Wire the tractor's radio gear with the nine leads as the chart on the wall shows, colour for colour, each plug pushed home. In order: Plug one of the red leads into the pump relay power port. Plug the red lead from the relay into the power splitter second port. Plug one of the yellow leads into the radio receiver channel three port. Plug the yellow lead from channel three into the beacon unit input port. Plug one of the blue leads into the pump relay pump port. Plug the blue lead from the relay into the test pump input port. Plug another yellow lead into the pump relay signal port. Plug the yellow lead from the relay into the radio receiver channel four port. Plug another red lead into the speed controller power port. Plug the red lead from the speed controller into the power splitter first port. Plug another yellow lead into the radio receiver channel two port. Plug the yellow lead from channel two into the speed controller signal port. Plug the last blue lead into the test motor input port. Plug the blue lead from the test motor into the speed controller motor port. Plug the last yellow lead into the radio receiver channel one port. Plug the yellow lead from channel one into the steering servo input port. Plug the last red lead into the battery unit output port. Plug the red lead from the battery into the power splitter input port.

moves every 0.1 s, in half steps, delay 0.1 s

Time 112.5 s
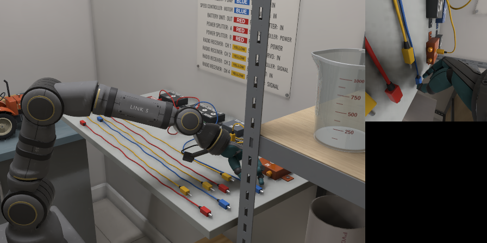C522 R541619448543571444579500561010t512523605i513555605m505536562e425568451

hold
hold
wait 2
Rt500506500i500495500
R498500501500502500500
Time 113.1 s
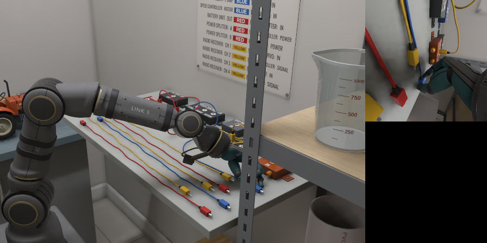C522 R541620448543571444580500561010t512524605i513555605m505536562e425568451

Rt500506500i500495500
Rt501506500i501495500
Rt500502500i500498500
R502498499t501507498i501493498m500500499
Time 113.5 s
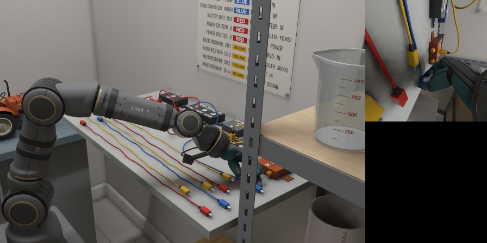C522 R541620448542571443580500560002t512529605i513551606m505536562e425568452

R503492501t501512495i502488495m500500497
R499480503504502499500t502515494i503485494
R493456512513506501500m500500497
R484434523525514502500t501516494i502485494m500500497
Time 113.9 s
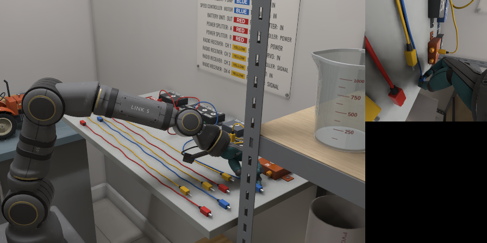C522 R541618449542571444580499559000t513530604i514549605m505537560e424568451

R472414542539520505500t502516494
R463402560549524506500m500500497
R460402581552526507500
R461412594554526506500
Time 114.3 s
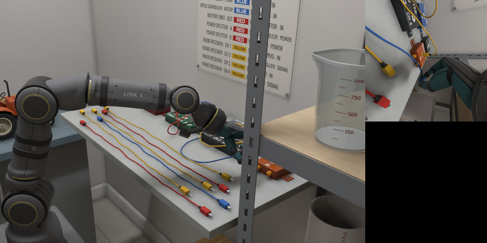C522 R536604457534584458587489548000t512530604i513549605m505537556e420567452

R477430603555526507500m500500498
R496444608555526507500
R524460606555528507500
R547474601555528507500m500501498
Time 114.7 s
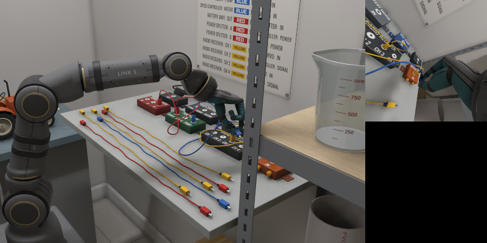C522 R532592475525595483594480528000t512530604i513549605m506537554e423568454

R566488593555528507500
R576496584555526504500
R584504577555526504500
R585508569555528504500
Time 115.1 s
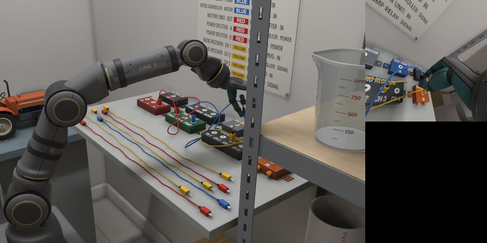C522 R542589492520597511598479505001t512530604i513549605m506538553e439575460

R579520558555528504500
R566534546555528504500
R549552530555526504500
R533564517555526504500
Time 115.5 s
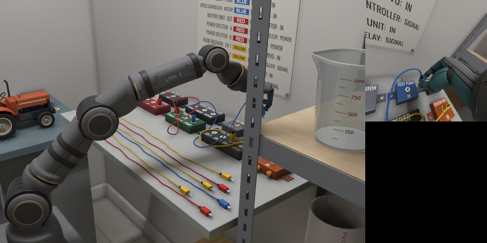C522 R555593503521590538597485483001t512530604i513549605m506538553e450584463

R516570506553526504500
R504566499548524504500
R499552496537520505500
R499536496524512504500
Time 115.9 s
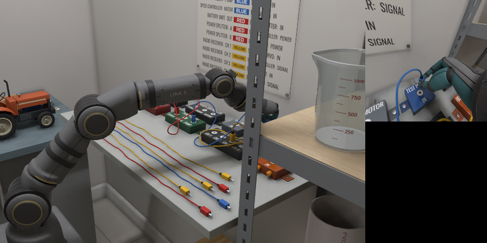C522 R558605505526575561594496465001t512530604i513549605m506538553e446580461

R499518498511506502500
hold
hold
R500500500
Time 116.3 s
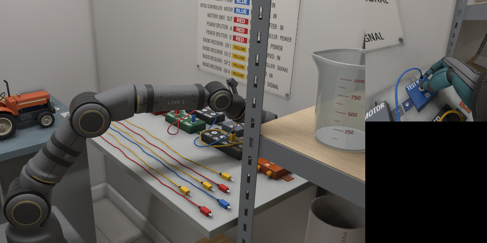C522 R558608505527571565592500461001t512530604i513549605m506538553e445579460

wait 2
R498502501502500499500
R497504502
R498506501e497498492
R500508500e500500493
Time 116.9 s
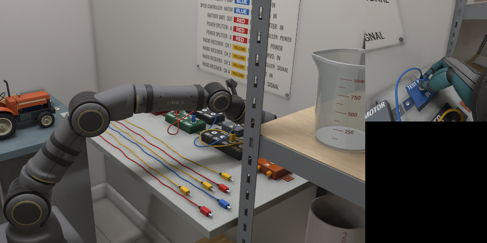C522 R558608506528570565592500461001t512530604i513549605m506538553e445579460

R502510499e501500494
R500510500e501500497
R500508500
hold
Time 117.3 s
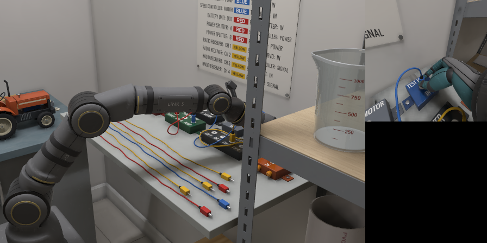C522 R558610505528570565592500461000t513531604i513549605m506538553e445579459

hold
hold
hold
hold
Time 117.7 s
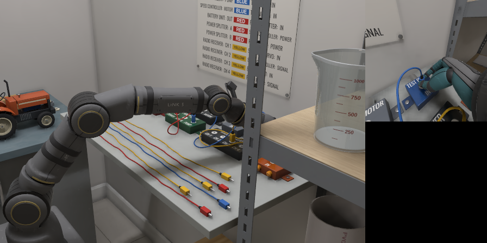C522 R558610505528570565592500461000t513531604i513549605m506538553e445579459

hold
hold
R501506502t502518493i503483493
R499510503t503525488i505476488
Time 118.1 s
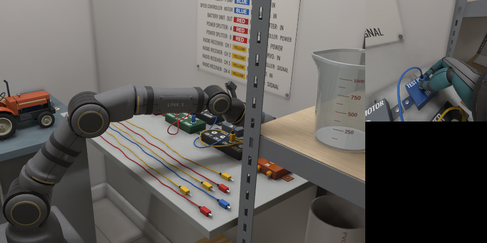C522 R558610505528570565592500461000t513530604i513549605m506538553e445579459

R499516503t504526488i505475488
R499518503t504526488
R498522504
R499524506
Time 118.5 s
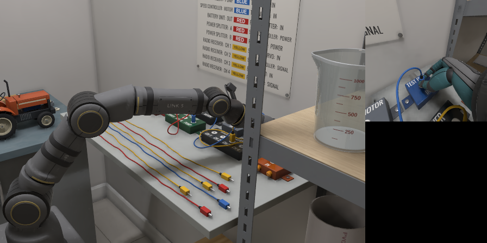C522 R558611505528570566592499461000t513531604i514548605m506538553e445579459

R499526506
R499528506
hold
hold
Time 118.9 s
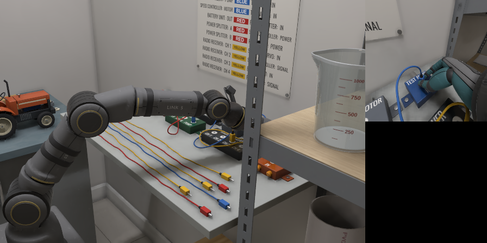C522 R557613505529570566592499461000t514532604i514549605m506538553e445579459

hold
R501508502498500501500t500519492i503480491
R503502501500500500500t500507498i501493498
R503500501t500499500i499500500
Rt500499500i499501500
Rt500499500i499502500
R502500499t500498500i500502500
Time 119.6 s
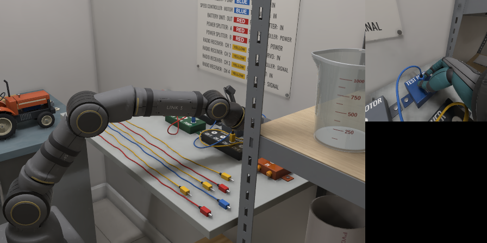C522 R557613505529570566592499461003t514529605i513551606m506538553e445579459

R499488496t500495500i500505500m500500501
R496474491t499494499m500500502
R492446484t499496500i500502500m500499506
R488424482500498500500t499498500m500500505
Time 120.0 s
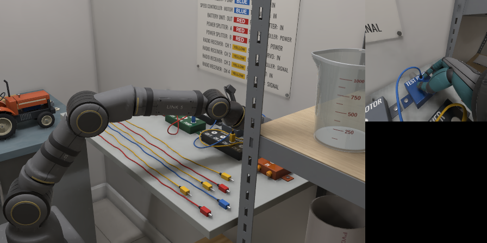C522 R557610505529570566592499461010t514524604i513556606m506538554e444578458

R483410497500494500500i499499499m500500505
R478410521500488500500t499500500m500500502
R473420554500482500500m500500502
R466438580500480500500m500500502
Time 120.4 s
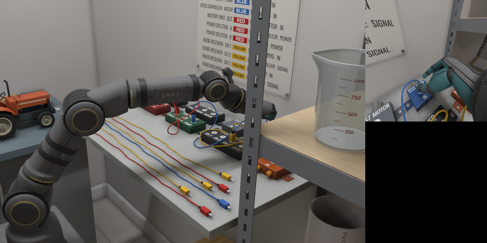C522 R554595505526570567594499465010t513523604i513555605m506537559e443577458

R456458605500478500500
R447474620500478500500
R439486630500476500500m500500501
R434494634500476500500
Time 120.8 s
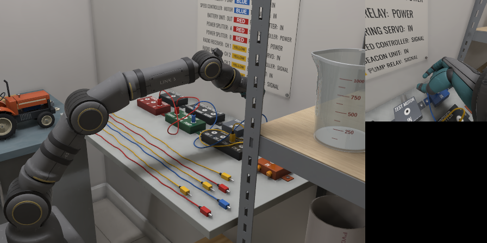C522 R546588523517570569597499477010t513523604i513555605m506537561e443579464

R429500632500478500500
R424500628500478500500m500500501
R416500624500478500500
R410498618500476500500
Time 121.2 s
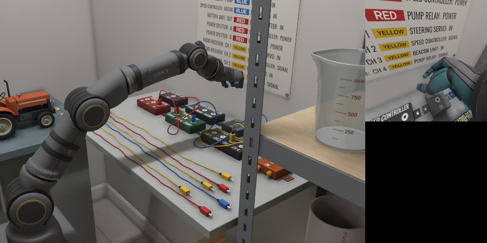C522 R533588546508570571600499491010t513523604i513555605m506537562e441580471

R400498610500476500500
R392498602501478502500
R381498589501478502500
R374500577500478500500
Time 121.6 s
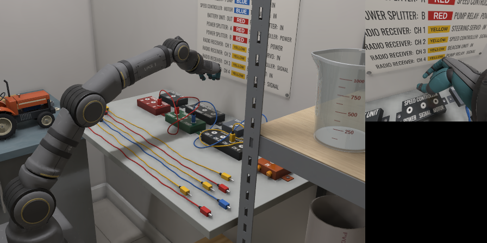C522 R515588565498570571600499504010t513523604i513555605m506537562e436578475

R367500563498476501500
R361500550498476501500
R357498536498476501500
R354500526500478500500
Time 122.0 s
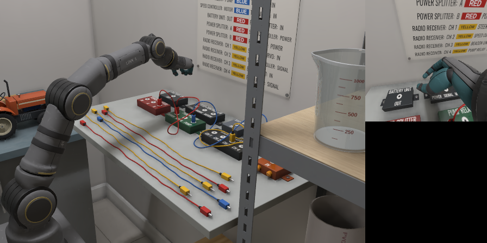C522 R491588576488571570598499518010t513523604i513555605m506537562e426573473

R353508517500478500500
R352518508499476503500
R351536502499476503500
R353554498498476501500
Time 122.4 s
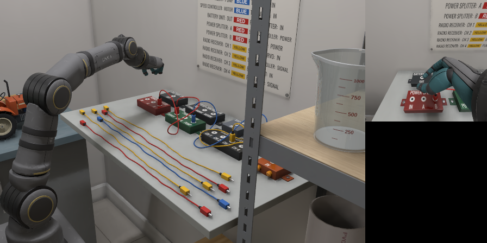C522 R465590579479570568595499531010t513523604i513555605m506537562e416568466

R362576494498478501500
R379592493498478501500
R402600492498478501500
R424596493498478501500
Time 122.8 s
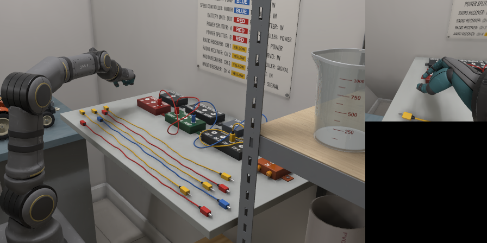C522 R441603578470571564590499543010t513523604i513555605m506537562e410567459

R451582494498480501500
R473566496498484501500
R489548498
R497532499
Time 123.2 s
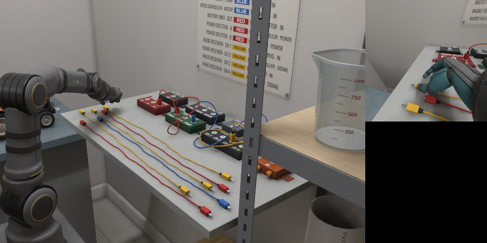C522 R432617577463571560585500553010t513523604i513555605m506537562e410567460

hold
hold
hold
Rt499502500i500499500
R501502502t499505500i500496500
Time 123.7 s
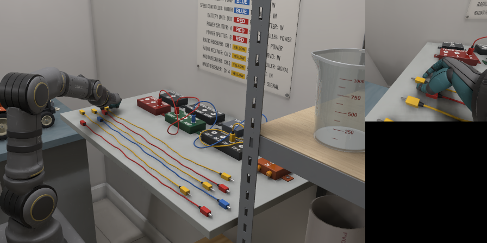C522 R432620577462571559584500554010t513524604i513555605m506537562e410567460

hold
Rt499505500i500496500
R502502499t499505500i500496500
R502500499t499505500i500496500
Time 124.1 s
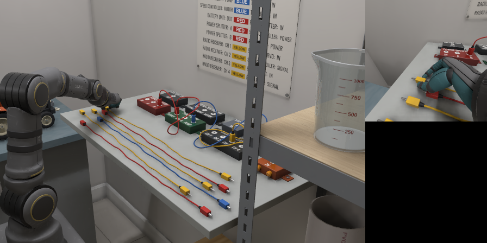C522 R432620577462571559584500554003t514528605i513551605m506537562e410567460

R503492498t499501500i500499500
R504480495499500498500t499506498i501494498m500500499
R513456487491500494500t500511496i502489496m500500497
R520434475482500488500t500508497i501493497
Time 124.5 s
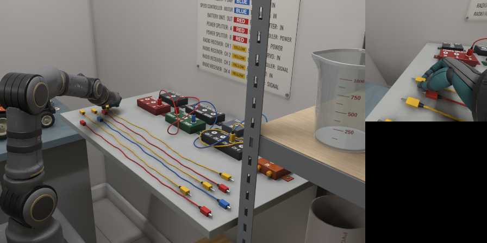C522 R432617576463572558584500554001t513529605i513550605m506537561e409567459

R533412459472498480500t501506498i501495498m500500497
R547400443465498475500m500500497
R561400425461498473500i501494498
R572410413459498474500t501508498i501492498m500500497
